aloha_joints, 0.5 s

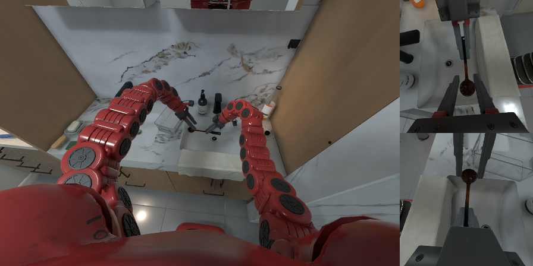R joints 12 21 -9 12 27 -36 -76, 683 15 96, 0 57 -83, 100 -1 0, 8. L joints 41 35 -23 -6 43 -26 85, 683 96 140, 0 -51 -86, -100 1 0, 33. Torso joints 697. Camera 161 8 737, 62 6 -79, 10 -99 0
[0.708, 0.615, -0.405, -0.103, 0.747, -0.456, 1.484, 0.42, 0.208, 0.361, -0.158, 0.213, 0.476, -0.624, -1.330, 0.11, 0.697]

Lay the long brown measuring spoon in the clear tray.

[0.686, 0.561, -0.404, -0.073, 0.636, -0.447, 1.537, 0.34, 0.207, 0.361, -0.158, 0.212, 0.476, -0.623, -1.332, 0.00, 0.698]
